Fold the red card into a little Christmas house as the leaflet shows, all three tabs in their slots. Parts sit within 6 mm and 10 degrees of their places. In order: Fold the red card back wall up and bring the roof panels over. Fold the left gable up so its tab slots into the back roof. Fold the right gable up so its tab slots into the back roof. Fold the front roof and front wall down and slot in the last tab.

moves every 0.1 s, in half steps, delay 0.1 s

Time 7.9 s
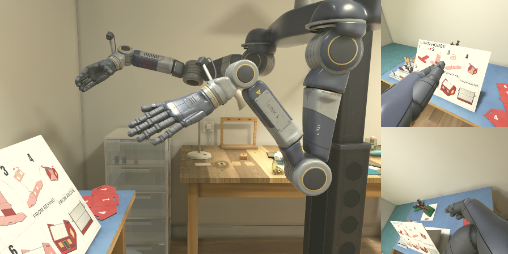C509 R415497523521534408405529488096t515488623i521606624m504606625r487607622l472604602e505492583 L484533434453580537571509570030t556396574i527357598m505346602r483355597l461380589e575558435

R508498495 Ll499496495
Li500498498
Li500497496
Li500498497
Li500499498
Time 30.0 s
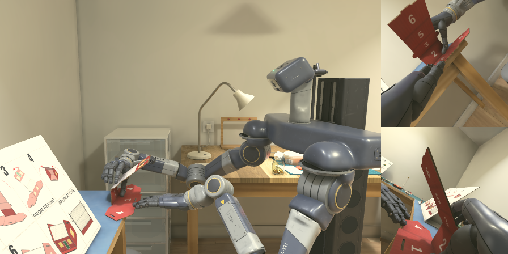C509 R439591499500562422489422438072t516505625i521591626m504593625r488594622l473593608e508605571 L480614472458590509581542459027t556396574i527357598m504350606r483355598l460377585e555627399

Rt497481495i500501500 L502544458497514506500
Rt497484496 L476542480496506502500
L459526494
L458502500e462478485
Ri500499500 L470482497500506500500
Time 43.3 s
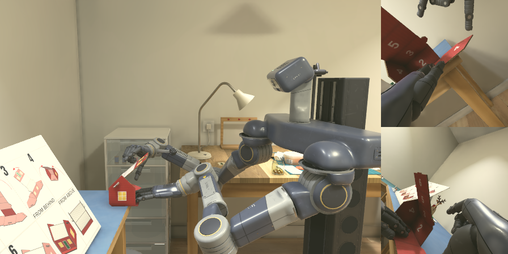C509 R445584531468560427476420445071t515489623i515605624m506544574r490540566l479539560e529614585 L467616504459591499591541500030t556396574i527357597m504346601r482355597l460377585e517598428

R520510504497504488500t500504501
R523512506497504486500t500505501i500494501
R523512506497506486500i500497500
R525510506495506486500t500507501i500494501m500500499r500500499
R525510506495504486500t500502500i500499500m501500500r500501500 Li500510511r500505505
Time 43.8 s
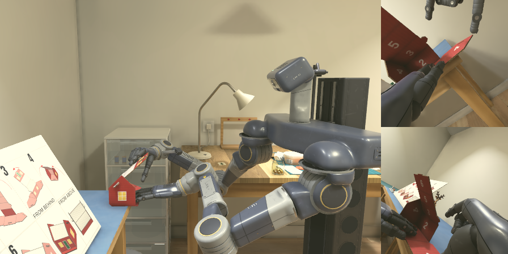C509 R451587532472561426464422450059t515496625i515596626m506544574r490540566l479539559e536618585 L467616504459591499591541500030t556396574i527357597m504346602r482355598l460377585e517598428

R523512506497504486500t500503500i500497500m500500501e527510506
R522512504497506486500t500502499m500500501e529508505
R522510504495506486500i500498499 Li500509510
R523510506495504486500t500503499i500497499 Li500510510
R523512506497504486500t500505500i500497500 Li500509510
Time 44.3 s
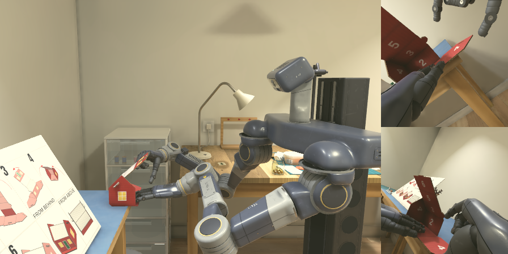C509 R458590534477561424451425455052t516500624i515592625m506544575r490541566l479539559e544621585 L467616504459591499591541500030t556396574i527356597m504346602r482355598l460377585e517598428

R523512506497506486500t500506500i500495500
R520510504495508484500t500508501i500492501m500500499r500500499 Li500509509m502514513
R516510498490510479500t500514500i500485500m500500497r500500497l500501498 Li500510510
R510512495488514475500t500503500i500497500m500500499r500499500l500501500 Li500509509
R507512493487518473500t500511499i500490499m500500498r500500499l500500499
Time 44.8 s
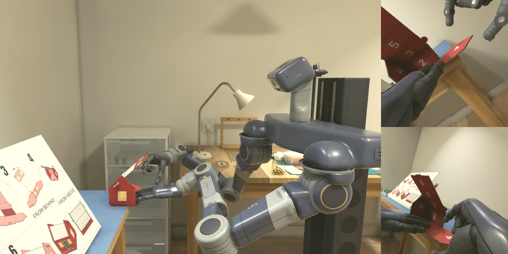C509 R463593535480559422434433466033t515513625i515579626m506544573r490540565l479539558e551625583 L467616504458591499591542500030t556396574i527356597m504347602r482355598l460377585e517598428

R507512493487518473500t500496500i500505500m500500502r500500502l500500501 Li500508508
R507512493485518473500e527512491
R505512491485518473500t500497500i500503500
R505512491487520471500 Li500509508
R505512491487520471500
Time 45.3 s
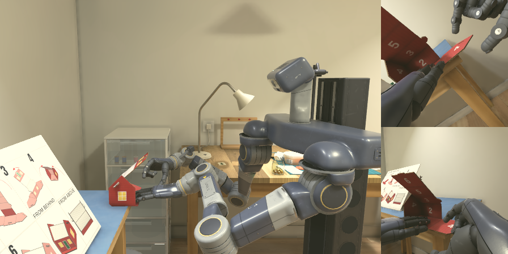C509 R464596533481553418414450488036t516512624i515581626m506544575r490540566l478539559e558629580 L467616504459591499591541500030t556396574i527356597m504346602r482355597l460377585e517599428

R505510491485518471500
R503510494485518471500t500504500i500497500 Li499510509m501514513
R503510494485518473500t500507500i500494500m500500499r500500499 Li499509509
R503510492485518473500t500503500i500497500
R503510490485518471500t500507499i500494499e504510482
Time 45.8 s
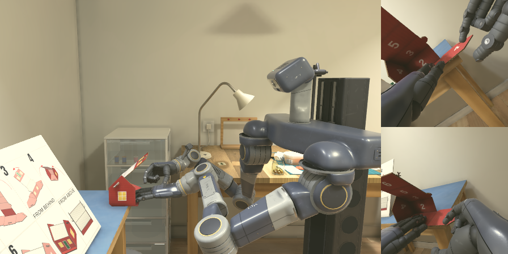C509 R465599531479546414404475510028t516517624i515576626m506544574r490540566l478539559e562631576 L467616504459591499591541500030t556396574i527357596m504346602r482355598l460377585e517598428

R503510492487520471500t499502500i499498500e498512478
R503510494487520471500t500504500i500495500 Li500509510
R503508494485518471500t500499500i500501500m500500501r500500501
R501508492485518471500t500499500i500501500
R501510492485518471500t500502500i500499500 Li499510510
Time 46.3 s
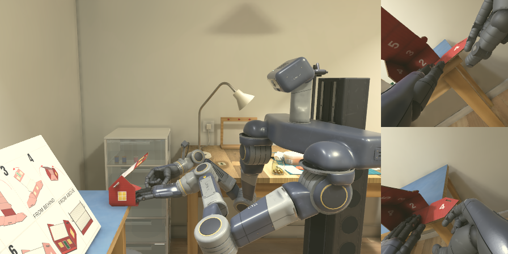C509 R466601529475541412404504529024t515520624i515574625m506544574r490540566l478539559e562633573 L467616504459591499591541500030t556396574i527356597m504346602r482355597l460377585e517598428

R501510492485518471500t500505499i500494499m500500499r500500499 Li499509509
R501510494485518473500t500503500i500497500m499500500r499500500
R499508494485518473500t500504500i500496500m500500499r500500499 Li500510509
R495508492485518473500t500511498i501489498m500500497r500500497l501500498
R485506485490514479500t500501500i500498500m500500501r501500500l501500500
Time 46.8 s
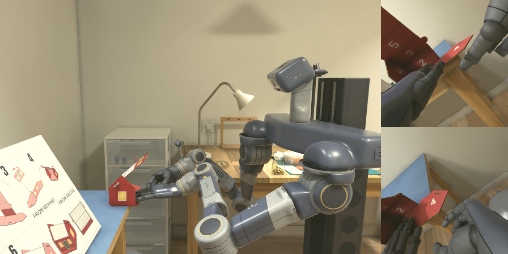C509 R465604527469535412416533542014t515526624i516567625m506543573r490540565l479539559e558633574 L467616504459591499591541500029t556396574i527357597m504347602r482355598l460377585e517598428

R472502479495510484500t499497501i499503501r500500501l500500501 Lr500504505
R466492477m500500502 Li499510510
R466476481498502498500t500497501e451470531
R477460486i500501500e451462535 Lr500505505
R485448491 Lm501515514
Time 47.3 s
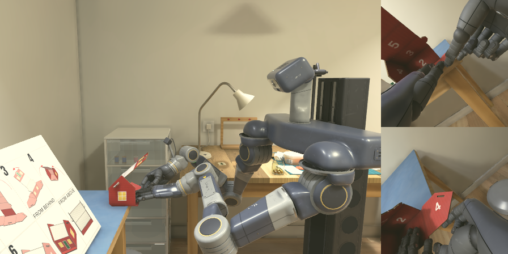C509 R457599522468535412421541545018t515524625i515570626m506543574r490540566l478539560e545625581 L467616504459591499591541500030t556396574i527357597m504347602r482355598l460377585e517599428

R483448488
R476454480 Lr500504504
R480466476
R488478477
R495488486i501499499
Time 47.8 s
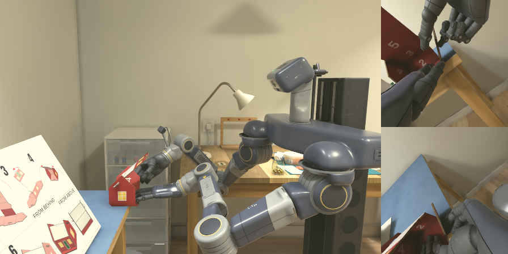C509 R452589517468535412421541545019t515524625i515571626m506543574r490540566l478539560e533616585 L467616504459591499591541500029t556396574i527357597m504347602r482355597l460377585e517598428

hold
R500500498i500498499
hold
Ri500498500
R501500492 Li500509510
R501498488
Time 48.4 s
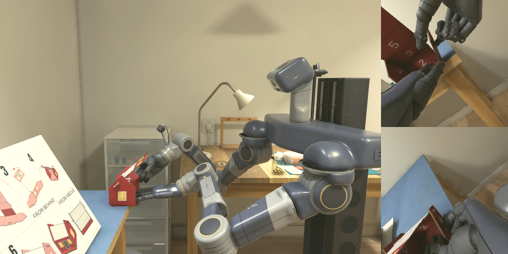C509 R452588517467535412421540545018t515524625i515570625m506543574r490540566l478539560e532616585 L467616504459591499591541500030t556396574i527357597m504347602r482355597l460377585e517598428

R500496484
R502496482 Li500508509
R502496482i500498500
R500498484 Li500510510
R499498488500498500500e494492503
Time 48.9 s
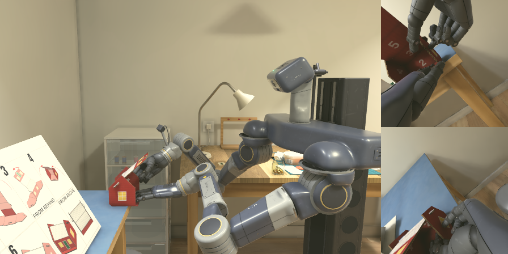C509 R452587513467535412421540546019t515524625i515571625m506543574r490540566l478539560e529615584 L467616504458591499591542500030t556396574i527356597m504347602r482355597l460377585e517599428

Li500509509
R500502498i501497500
R501504508 Li500508508
R499504514i501496500 Lm502515514
R498504518i500498500
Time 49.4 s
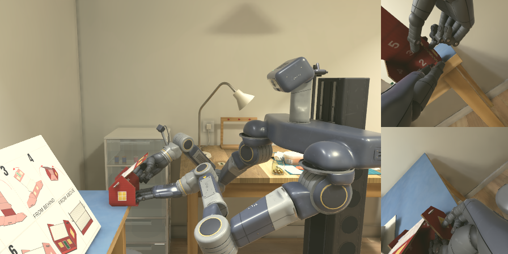C509 R452588515468535412420540545017t515523625i515568625m506543574r490540566l478539560e531615585 L467616504459591499591541500030t556396574i527356597m505347602r483355597l460377585e517598428

R499502512i500501500 Li500509508
hold
hold
Li499510509
R500498502 L504528498i499509509
R498486518500502500500 L494528497
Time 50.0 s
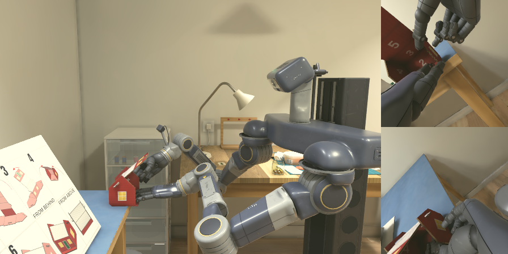C509 R452588516468535412420541545018t515523625i516569625m506543574r490540566l478539560e532616585 L467616504459591499591541500029t556396574i527357596m505347602r483355597l460377585e517598428

R495474535498506502500 L482528496
R489468529494512505500 L467528493498502482500i500509509r500503504
R481466516493520507500e490488505 L459528492498504482500
R476464504491526509500 L457528492
R476466498489528511500 L457530490500502480500m501513513e496490496
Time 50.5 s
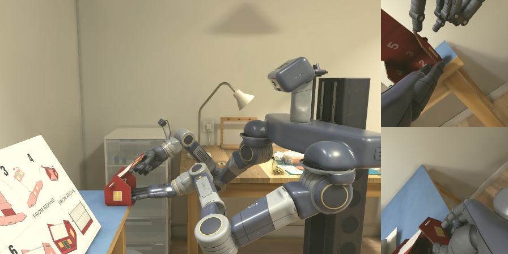C509 R449580523456529415424539552018t515523625i516569625m506543574r490540566l478539560e530613586 L460615504457590499590543498028t556396574i527358598m505348603r482356599l460377585e517598427

R476466498487528511500 L465528491500502480500i500507508m501512512r500503503
R476466498487528511500 L473528490
R476466496489530511500 L483520492498500484500m500514513
R478466496489528511500e464486481 L491512495501500486500r500502502
R482470496491524509500e468486485 L493500495501500490500
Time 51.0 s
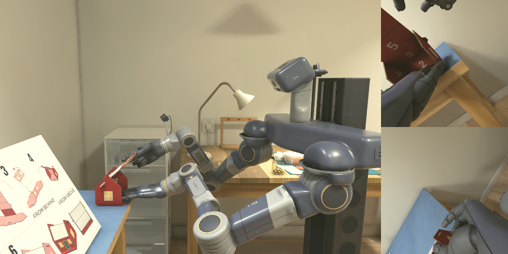C509 R442569523432514428437539567018t515523625i516569625m506543574r490540566l478539560e521611581 L453615503457590500590543497027t556396574i527359600m505349605r482357600l460377585e516596427

R488478497493518507500e477490486 L493490495501500494500i499507506m500509508
R494488499496510504500 L496488496502498496500r500498497
L500486498502498496500t498499500i499502502m500504503r500497497
L504490498502500496500m500502501
R504498498500500500500 Li500496496m500501500r500499499
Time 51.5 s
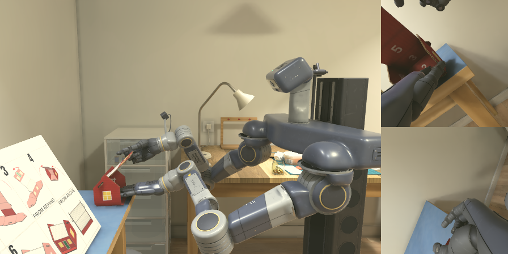C509 R438565523424508435443539572018t515523625i516569625m506543574r490540566l478539560e518609580 L452612503457590501590543498021t557396574i526365606m505356612r482355598l460377585e515594427

Lt499500500i500495495m500500499
Li500494494
Lt499500500i501495494m499499499
Lt498500500m499496496
R504498500 L502498498t499500500m500494495
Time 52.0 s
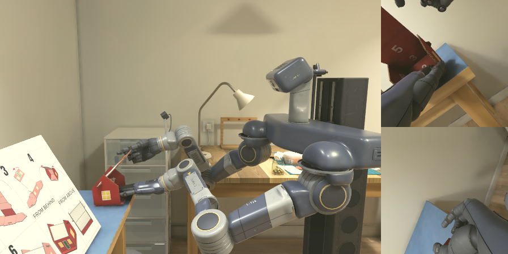C509 R438565523424508435443539572018t515523625i516569625m506543574r490540566l478539560e518609579 L452612503458591501591542498025t556396574i527358598m504355610r482355598l460377585e515594427

Li500499499m500494495
R504498498 L504498498t501500500m500496496
Lm500497497
L502500498
hold
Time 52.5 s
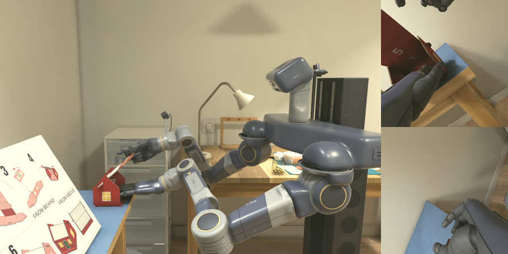C509 R439565523424508435443539572018t515523625i516569625m506543574r490540566l478539560e518609579 L452612503458591501591542498030t555396574i527357597m504347602r482355598l460377585e515594426

R505498489 L512502499
R509498471500498500500 L530504499500498502500
R512498461500496500500 L538510498500496504500
R511496465500496500500 L534516499500496504500
R511500473e491494493 L524524500e504510500
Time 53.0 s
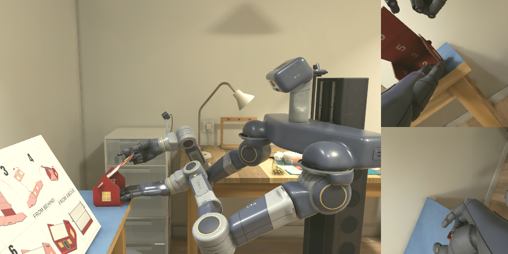C509 R440565516426508434441539571018t515523625i516569625m506543574r490540566l478539560e514608576 L459614503457590500590543500030t555396574i527357597m504347602r482355598l460377585e516597426

R512506481 L512530501
R517514486504496496500 L504526500
R523522486509494489500 L502522498
R523526492515492485500 L502518498
R522528496518488478500 Lm501504505r500504505
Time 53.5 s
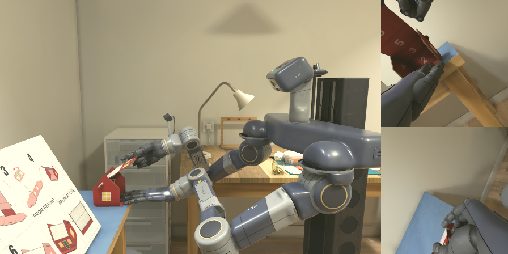C509 R445570512429518432441539571018t516524625i516569625m506543574r490540566l478539560e514608577 L460618503454589500589546500033t555396574i527354593m504343598r482352594l460376584e517599426

R518530500520486476500t499500499
R516532498522484476500e494472517 Li500504505m500506507r500505506l501501502
R512534499520486478500 Lm500506507
R506538501516490482500t497500500 Li500505506m500507508r501506507l500501501
R502544500513492487500t497500500 Li500505507m500507508r501507508l500503503
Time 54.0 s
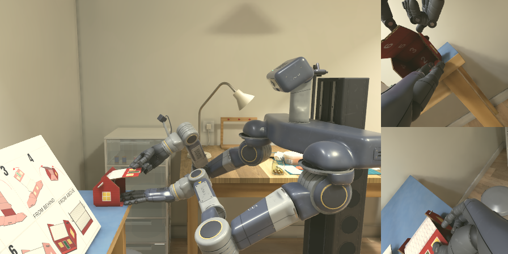C509 R449580513444543429441539570018t517523624i516569625m506543574r490540566l478539560e513603580 L460618503453588500588547500033t555396574i527354593m504344598r482353594l460377585e517599426

R498548498507496491500 L502514500i500506507m500508509l500502501
R492544499504498496500t497500500e516520502 Li500506507r500507508l500501500
R488540499e516518502 Li499506507m500508508r500507508l500500499
R488530499502500500500 Lm500508508l500500498
R492520499t498501500 Lr500507507l500500498
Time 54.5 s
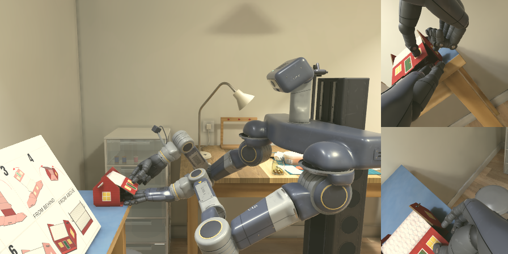C509 R447592513448549430441539571019t515522624i516569625m506543574r490540566l478539560e517608580 L459617503453588500588547500031t555396574i527355596m504346601r482354597l460378587e517599426

R496512498 Li500504505m501508508l500499497
Rt497504500 Ll500500497
Rt496505500 Li500505505m501508509r501507508l500499496
R497506494 Li500507507r501508508l500499496
Rt495506499 Li500506506r501508509l499497495
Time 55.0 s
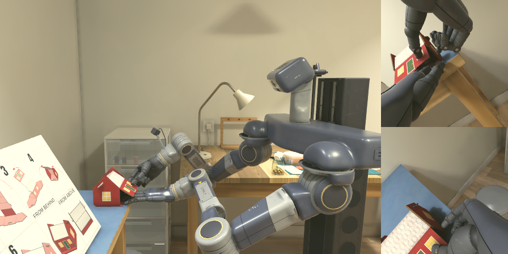C509 R447593513448548429441539570020t516521625i516569625m506543574r490540566l478539560e518609580 L459618503453588500588547501031t555396574i527355595m504345600r482354596l460377583e517599426

Rt495506499 Li500507507m501509510r501509509l499498500
Rt495506499 Li500508507l500499500
R502494496t495507499 Li499508508r500509509l500501503
R510476497 L504516500m500508509r500509509l501502503
R514456497498500502500t496506498 Li499506506m500508508r500509509
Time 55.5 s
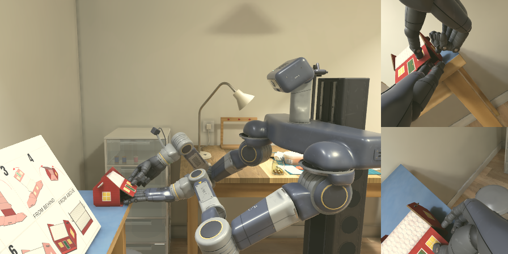C509 R448591512448549430441539570016t513525624i516569625m506543574r490540566l478539560e516608580 L459617503452588500588548501030t555396574i527356596m505346602r482355597l460375583e517599426

R514442499492498505500e484474503 Li499506506r500509509
R508446499488494503500t500501499e491478507 Li500506507r500509509
R502458498484488501500t501499500 Li500505506m500509509
R500474496484482496500t502497501 Li499506507
R497490494483476490500t503496501 Li499507508r501509509
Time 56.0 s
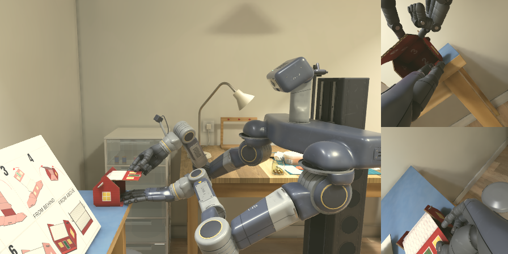C509 R449578512455540420435547560014t512527623i516569625m506543574r490540566l478539560e515604581 L459617503452588500588548500030t555396574i527356596m504347602r482355597l460377585e517599426

R497498492483472488500t503500501i500498500
R497502492483472486500t502506499i500493499m500500498r500500498l501500499
R497504490483472486500t501501500i500499500m500501500r499500500l501500500
R497504490483472488500t501508498i501492498m500500499r500500499l500500499
R493500493483476494500t500500501i500499501m500500501r500500501l500500501 Lr500508509
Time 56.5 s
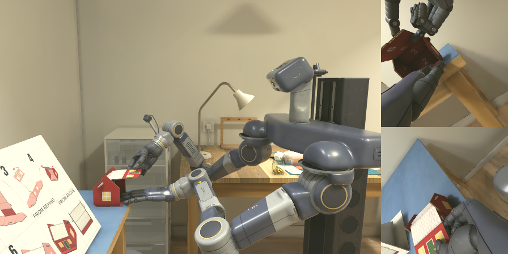C509 R449578509483529406430564532010t515529624i516565625m506544573r490540565l479539559e516607579 L459617503452588500588548500030t555396574i527357597m504347602r482356598l460377585e517599426

R490496497486480501500t500504499i500495499l500499500
R488494499489486511500t501510497i501489496m500500497r500500498l500500498 Li499507506
R490494501492490521500t500501500i500498499m500500501r500500501l501500500e514520497 Lm501508508r501507508
R492498501494496527500t500506499i501494499m500500499r500500499l500500499e522526496
R496500502497500532500t499512497i502489497m500500497r500500497l501500497 Li500507507r501508508
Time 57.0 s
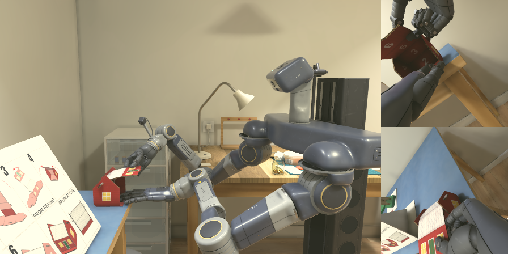C509 R447577509493518402419556516004t517533623i516560624m506543573r490540565l479539559e519612577 L459617503452588500588548500029t555396574i527357597m504347602r482355598l460377585e517599426

R500502500499500536500t499514496i502486496m500500497r500500497l501500497 Li500508508r500508508
R502504500500500538500t499511497i502489497m500500497r500500497 Li499508508r500507507
R502504500500500538500t498508498i501493498m500500497r500500497l500501498
R504502500500500538500t498505499i501496499m500500497l500500498 Lm500507507
R504502500500502538500t497503499i500498499m500500497r500500497l500500498 Lr500507507
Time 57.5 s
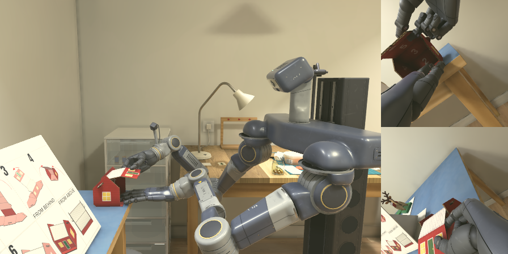C509 R447578509488514402405525516002t519534624i516559624m507544568r490540560l479540555e528624571 L459617503452588500588548501029t555396574i527357597m505347602r482356598l460377585e517599426

R504502500500502538500t496501500i500499500r500501498l500501498 Lr500507506
R502504500500500538500t496500500i500499500m500501499r500502499l500501500
R502504500502500538500t495499500i500500501m500500501r500501501
R502502500504500538500t495498500m500500503r500500503l500500502 Li499507508r501507507
R502502498504500538500i500500499m500500504l500499503e526518481
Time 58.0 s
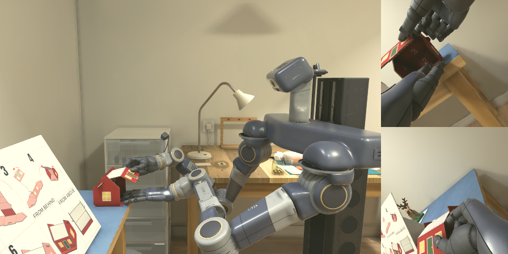C509 R447580509483509402402491516003t521534624i515562626m507544567r490541560l479540554e538633564 L459617503452588500588548500029t555396574i527357597m504347602r482356598l460377585e517599426

R502504498504500538500i500500499r500500503
R504504498504502540500t495498501m499500503l501499502 Li500506507r501508508
R502502498504502540500r500500502
R502504496506502538500l500500501 Lm501506507
R499506494506502538500m500500501 Li500506506
